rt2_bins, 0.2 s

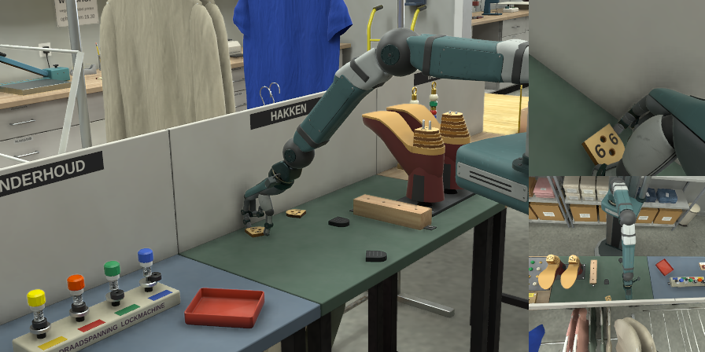R 667 383 815, -4 10 -99, 92 38 0, 30, tips 15 15 124, 15 76 125, 7 43 69. Base. Camera -924 1005 1440, 89 -36 -28, -39 -92 -4

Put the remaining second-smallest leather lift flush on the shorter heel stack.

0 129 125 128 152 137 96 215 128 128 128 128 128 128 128 128 128 128 128 128
